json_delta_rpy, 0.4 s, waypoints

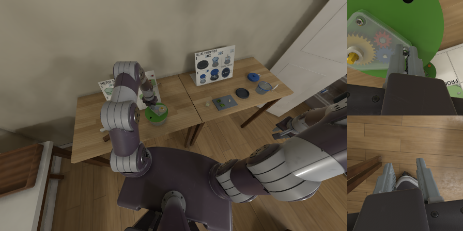R 337 -477 316, 23 -25 -94, -72 -70 1, 34. L 470 274 137, 0 0 -100, 6 100 0, 8. Base. Camera 9 13 871, 50 10 -86, 20 -98 0

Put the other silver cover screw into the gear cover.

{"right": {"position": {"x": -0.1, "y": 0.6, "z": 0.3}, "rotation": {"roll": 0.2, "pitch": 0.0, "yaw": 0.0}}, "left": {"position": {"x": -0.2, "y": -0.1, "z": -0.7}, "grip": 0.00}, "base": {"forward": -0.6, "left": -0.8, "turn_left": 0.0}}
